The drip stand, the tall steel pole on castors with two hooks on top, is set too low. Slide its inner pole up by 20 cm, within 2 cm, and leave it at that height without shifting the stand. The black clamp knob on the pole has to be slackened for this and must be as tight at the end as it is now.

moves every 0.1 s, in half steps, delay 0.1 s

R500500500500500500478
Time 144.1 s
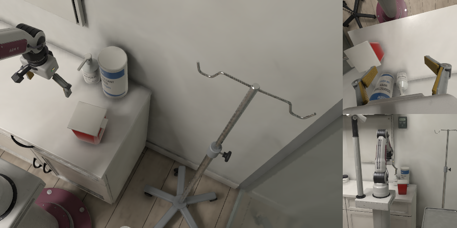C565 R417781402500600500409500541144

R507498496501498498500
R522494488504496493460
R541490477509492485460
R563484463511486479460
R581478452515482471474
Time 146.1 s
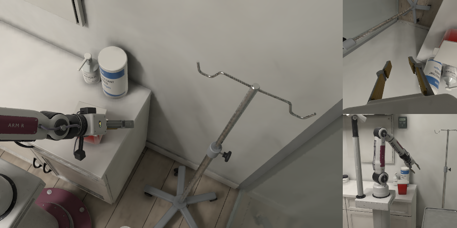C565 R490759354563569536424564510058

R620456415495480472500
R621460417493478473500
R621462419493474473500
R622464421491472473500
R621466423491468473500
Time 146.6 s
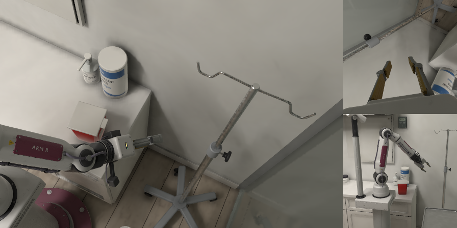C565 R512752340566560544434575497058

R618470428489464474500
R613476433487462474500
R607480441486460477500
R598484448486460477500
R592488455484458479500
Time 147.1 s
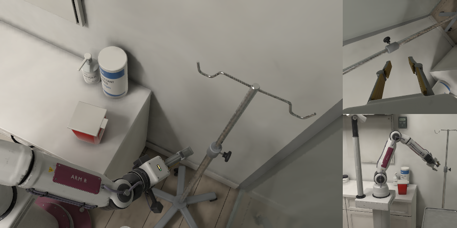C565 R534747327562554557451583474058

R585494463484458479500
R581498471482458480500
R577504478483464482500
R579508486487474483500
R573514495493484487500
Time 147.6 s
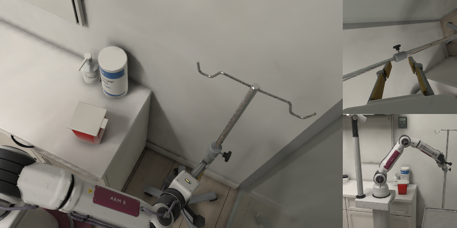C565 R552747321552554566473584453058

R562518507496490491500
R545516513498494494500
R528514511
R514508507
hold
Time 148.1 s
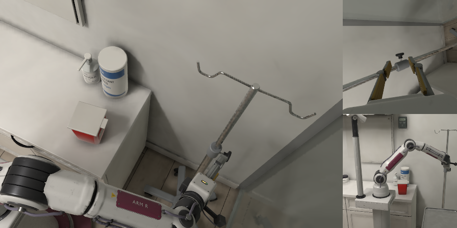C565 R559749323551553568477584451058

R502502501
hold
hold
R513510509
R528520520
R543536536500498500500
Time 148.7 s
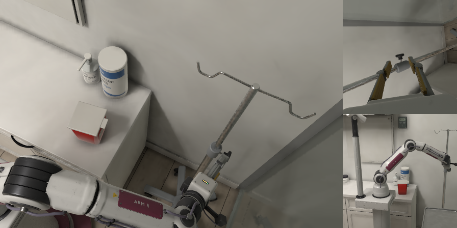C565 R561751324551553568477584451058

R550544551
R548548556
R542542551
R530530538
R521520525
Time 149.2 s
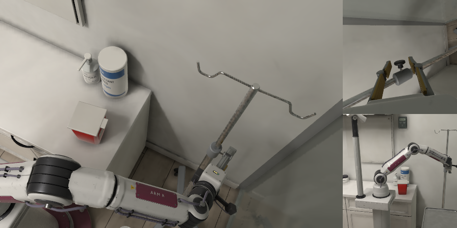C565 R570759334550553568477584451058

hold
R506506507
hold
R500502500500500500460
R500500500500500500460
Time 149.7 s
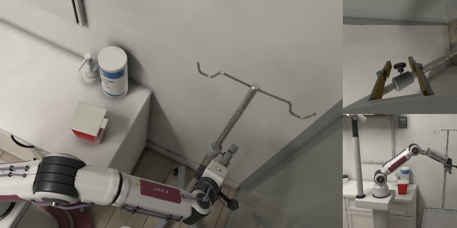C565 R571760335551553568477584451058

R500500500500500500460
hold
R500500500500500500460
R499502498500500500490
R499502498500500500490
R499502498500500500490
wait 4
R498502501507500496500
R498502501516500492500
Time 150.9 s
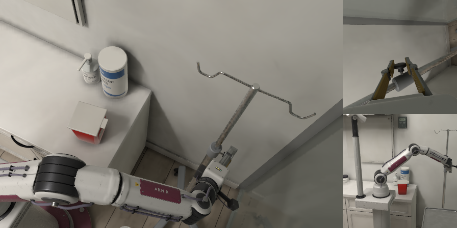C565 R571760335551552568478585452036

R498502501528500487500
R498502501535500485500
R498502501541500481500
R498502501544500480500
R498502501544498480500
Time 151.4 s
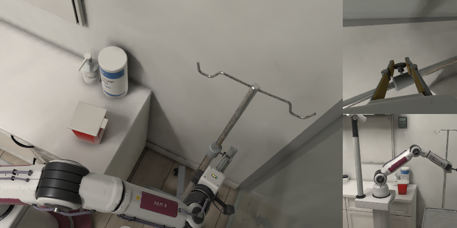C565 R571760335555531577487595471036

R498502501544498480500
R498502501544498480500
R500502500546500480500
R500502500546500480500
R500502500546500480500
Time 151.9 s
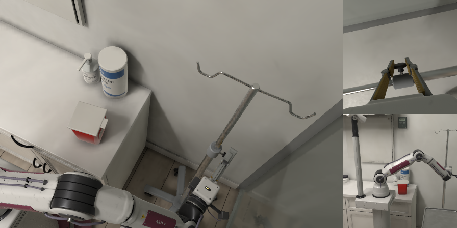C565 R571760335557498582502600502036

R500502500544500480500
R500502500544500480500
R500502500544500480500
R500502500544500480500
R498502501541500483500
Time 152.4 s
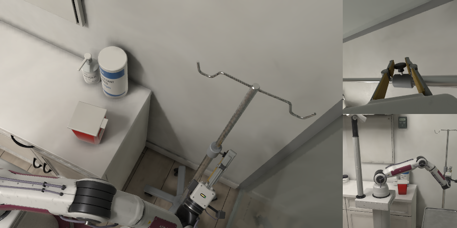C565 R571759335554464576516593533036

R498502499533500485522
hold
hold
R498502501504500499500
hold
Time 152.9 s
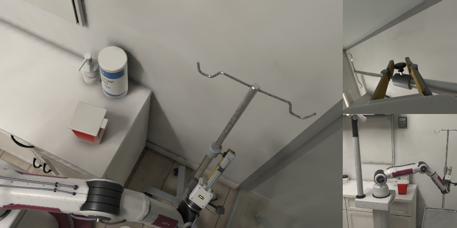C565 R571760335551447568523585548058

hold
hold
hold
R489512482
R474526463501500502500
R455546437506498509500
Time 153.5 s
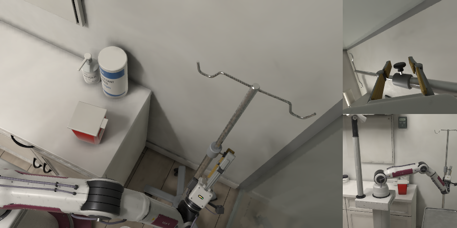C565 R570760334551447568523584549058

R441558422514496515500
R428562415523496523500
R422558415528496530500
R422542429531494533500
R426522447532494535500
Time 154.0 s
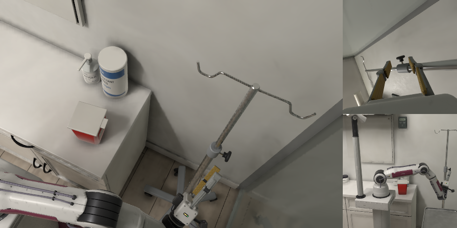C565 R558771319557447562511580559058

R434498470532494537500
R442478490534494537500
R453458510534494537500
R462442529534494537500
R474428544534494537500
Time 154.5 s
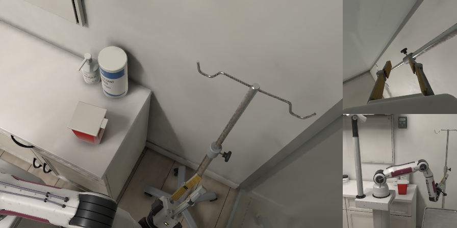C565 R546769315569450553490565575058

R486420555534494537500
R498416563534494535500
R509416566534494535500
R522420567534494537500
R534426566534496537500
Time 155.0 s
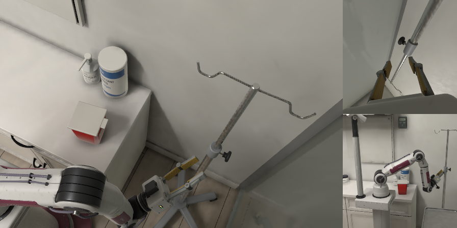C565 R544753326578457545473541587058

R547436560534496537500
R554446556532496537500
R557458545529496534500
R553468536526496530500
R546478525521498524500
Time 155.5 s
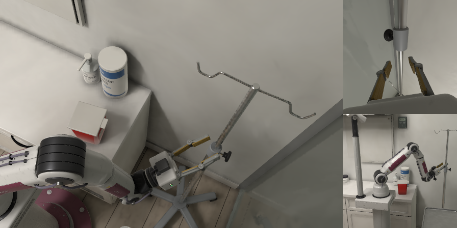C565 R554742337586468539463513592058

R536486518515498519500
R526492512509498512500
R516496506506500509500
R509498502503500505500
hold
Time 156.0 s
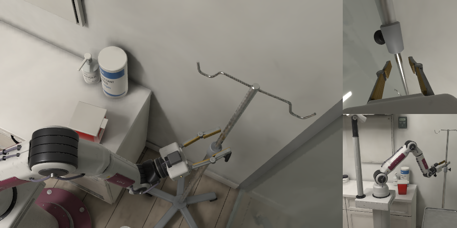C565 R560740340589474538461501592058

R502500499
hold
hold
R500500500500500500460
R500500500500500500460
R500500500500500500460
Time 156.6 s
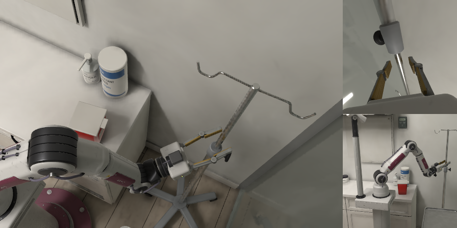C565 R560739340589474538461500592049

R500500500500500500460
R500500500500500500462
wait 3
R499494498
R499484498
R499462498
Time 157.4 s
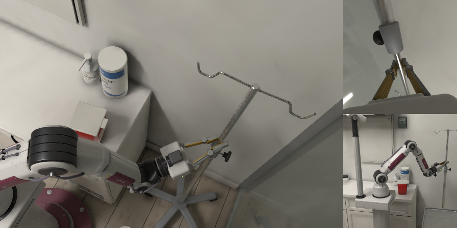C565 R560739341589474538461500592016

R499436498
R501402498
R502376499
R502360499
R502354499
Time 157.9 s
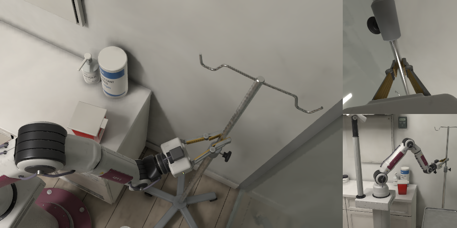C565 R560725341589476538461500592016

R502354499
R502356499
R501362498
R499374498
R499394498
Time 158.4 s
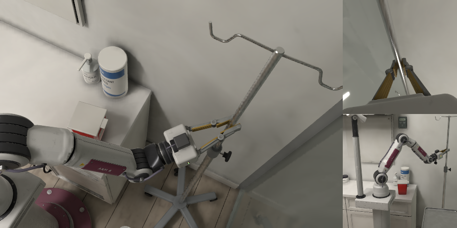C565 R560700341589476538461500592016

R499418498
R499442498
hold
hold
hold
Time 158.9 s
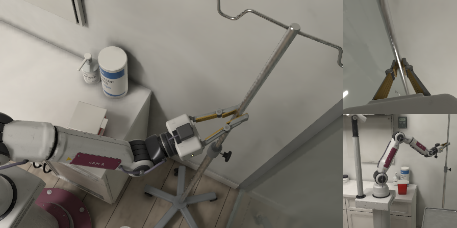C565 R560690341589476538461500592016

hold
hold
R500494500500500500500
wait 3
R500500500500500500540
R500500500500500500540
R500500500500500500540
R500500500500500500540
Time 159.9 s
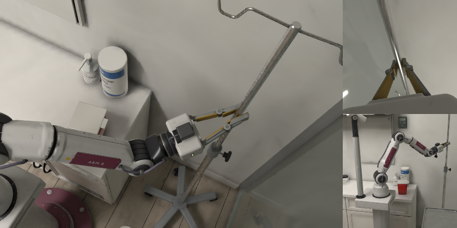C565 R560689341589475538461500592020

R500506500501500502538
hold
R500506500
hold
R495504497497500497500
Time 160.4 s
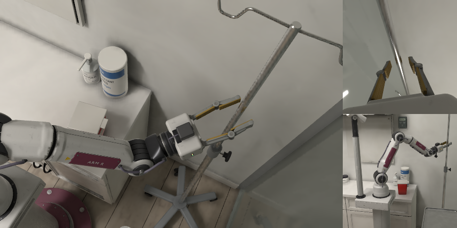C565 R560689341589475538461500592058

R479506489493500489500
R460514480487502481500
R439524471478502473500
R431538464473504468500
R429554459468504465500
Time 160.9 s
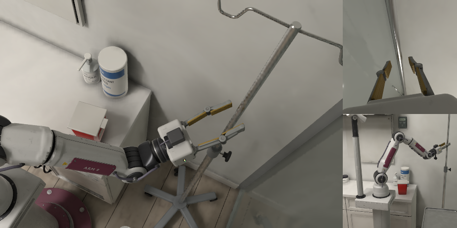C565 R552693337586468539463514592058

R439572456468504463500
R451592453468504463500
R463608454467504461500
R476620455468504463500
R488630455470504464500
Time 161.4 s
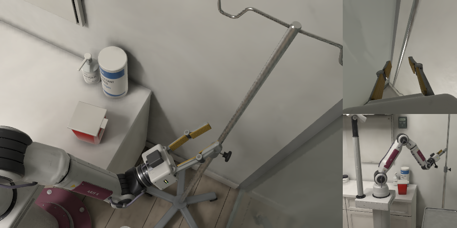C565 R542712327578457546474544586058

R500634459471504466500
R509638463472504466500
R516638467472504466500
R523638471473504468500
R531636475471504468500
